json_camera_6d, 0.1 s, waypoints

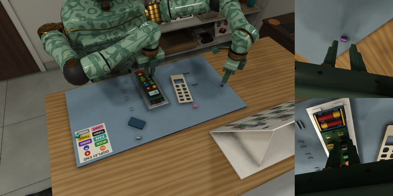R 10 -105 849, 0 63 78, 93 -28 23, 15. L 350 -90 850, 0 63 78, 52 -66 54, 26. Base. Camera 1468, 0 -63 -78
{"right": {"position": [0.010, -0.105, 0.849], "rotation": [-0.365, -0.725, 0.585, 0.931, -0.283, 0.230], "gripper": 0.015}, "left": {"position": [0.350, -0.090, 0.850], "rotation": [-0.852, -0.408, 0.329, 0.524, -0.660, 0.539], "gripper": 0.026}, "base": [0.000, 0.000, 0.000]}

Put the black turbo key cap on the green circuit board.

{"right": {"position": [0.008, -0.102, 0.849], "rotation": [-0.356, -0.729, 0.585, 0.935, -0.274, 0.227], "gripper": 0.009}, "left": {"position": [0.350, -0.077, 0.866], "rotation": [-0.850, -0.415, 0.326, 0.527, -0.658, 0.537], "gripper": 0.026}, "base": [0.000, 0.000, 0.000]}
